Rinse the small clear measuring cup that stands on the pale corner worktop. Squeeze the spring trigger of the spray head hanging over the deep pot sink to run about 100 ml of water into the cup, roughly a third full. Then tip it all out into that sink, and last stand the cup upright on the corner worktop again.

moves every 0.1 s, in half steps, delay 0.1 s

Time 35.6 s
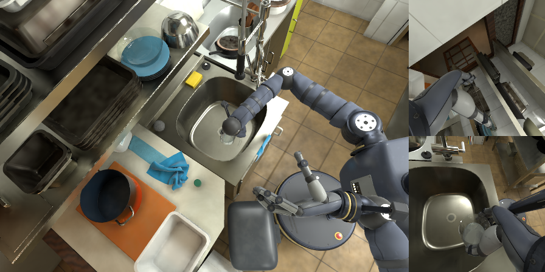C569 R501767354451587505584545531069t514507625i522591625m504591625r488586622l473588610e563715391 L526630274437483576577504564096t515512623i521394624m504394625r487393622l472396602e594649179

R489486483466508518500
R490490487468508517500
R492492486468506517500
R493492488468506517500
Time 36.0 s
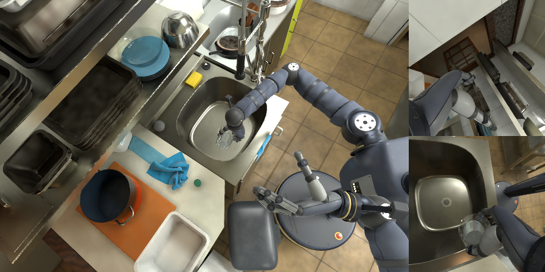C569 R498765350442580490579559515069t514507625i522591625m505591626r488586622l473588610e567715395 L526630274437483576577504564096t515512623i521394624m504394625r487393622l472396602e594649179

R496496491468506517500
R497496493466506518500t502526496i498483500
R498498494467504520500
R499500498469504519500
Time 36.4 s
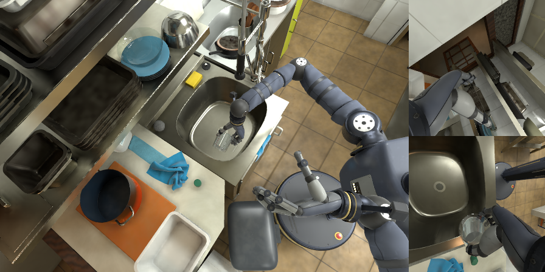C569 R497763348431567475571571495069t514507625i521591625m504591626r488586622l473588610e576715401 L526630274437483576577504564096t515512623i521394624m504394625r487393622l472396602e594649179

R502502499469504519500
R503504501470504521500
R503504503470504521500t503526497
R505506502470504521500t502530496i500482500m500491499r500499500l499501500
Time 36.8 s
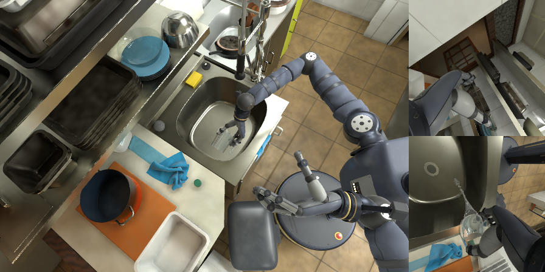C569 R496764347420547463557577473069t515507624i521591625m504591626r488586622l473588610e589713407 L526630274437483576577504564096t515512623i521394624m504394625r487393622l472396602e594649179

R504506500470506521500r500497500
R504506500470506521500
R503506501470504523500
R503508501470504523500r500497500l500501500
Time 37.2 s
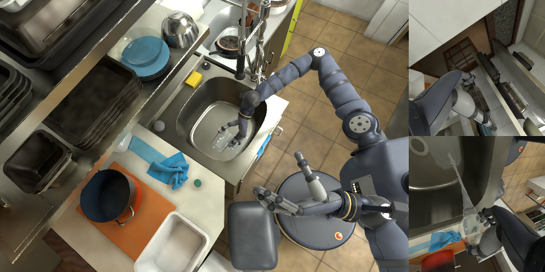C569 R496764347413527459545577456069t515507624i521591625m504591625r488585622l472589609e595711409 L526630274437483576577504564096t515512623i521394624m504394625r487393622l472396602e594649179

R502506499472506522500
R503506501475506519500
R502504499481504516500
R500504500487502511500
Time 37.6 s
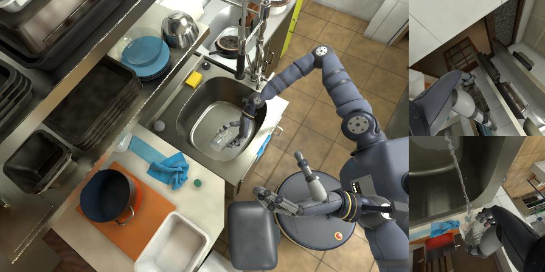C569 R497765347409505459531573439069t515507624i521591625m504591625r488585622l473589609e599710410 L526630274437483576577504564096t515512623i521394624m504394625r487393622l472396602e594649179

R500502500493502505500
R500500500496500501500
hold
hold
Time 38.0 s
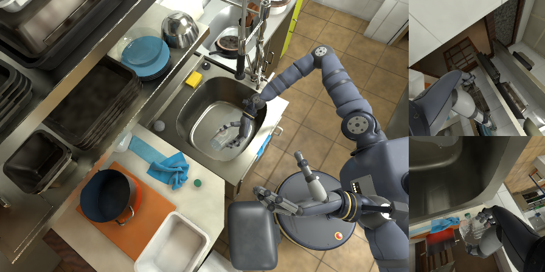C569 R496765348408500460528571435069t515507624i521591625m504591625r488585622l473589609e599710410 L526630274437483576577504564096t515512623i521394624m504394625r487393622l472396602e594649179

hold
hold
hold
R501498497
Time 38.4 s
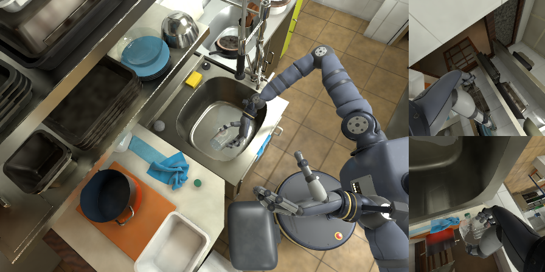C569 R496765348408500460528571435069t515507624i521591625m504591625r488585622l473589609e599710410 L526630274437483576577504564096t515512623i521394624m504394625r487393622l472396602e594649179

hold
hold
R500498500501500502500
R500498496503498503500
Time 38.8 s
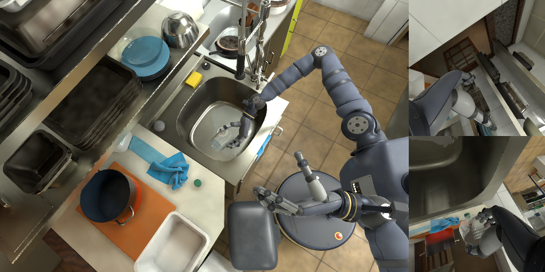C569 R496765347408499460528571435069t515507624i521591625m504591625r488585622l473589609e599710410 L526630274437483576577504564096t515512623i521394624m504394625r487393622l472396602e594649179

R500498489507496506500
R496496478513490510500
R493494471517484515500
R492494464520482518500
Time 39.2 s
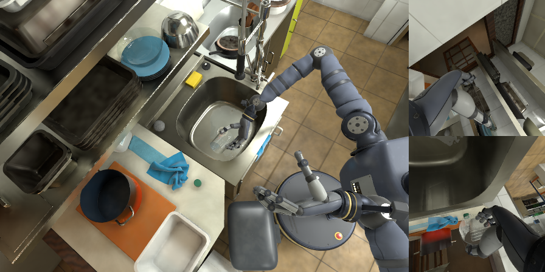C569 R496764344411497455527577442069t515507624i521591625m504591625r488585622l473589609e598711410 L526630274437483576577504564096t515512623i521394624m504394625r487393622l472396602e594649179

R492494464523482519500
R494492464525480520500
R494492464525480520500
R492492464524480518500
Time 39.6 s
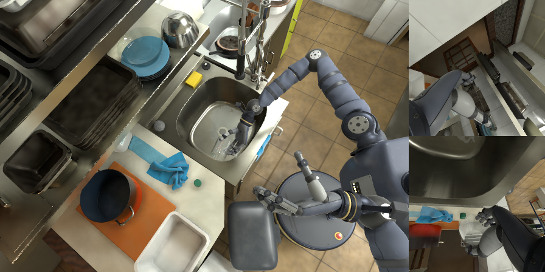C569 R495763336419494442522589461069t515507624i521591625m504591625r488585622l473589609e594713409 L526630274437483576577504564096t515512623i521394624m504394625r487393622l472396602e594649179

R493494466524480518500
R493494466523480521500r500497499l498501500
R493492466523480521500
R491492467523480519500
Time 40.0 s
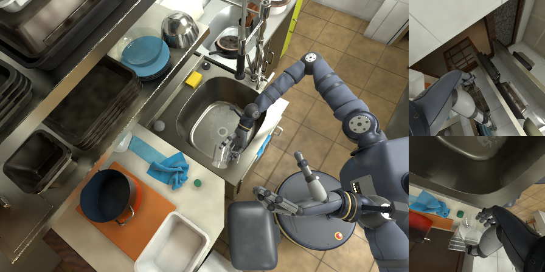C569 R493762328430495429512597481069t515507624i521591625m504591625r488584622l472589609e589715407 L526630274437483576577504564096t515512623i521394624m504394625r487393622l472396602e594649179

R492492469524482518500
R494492468525482520500l501499500
R494492468523480521500
R493492466523480519500
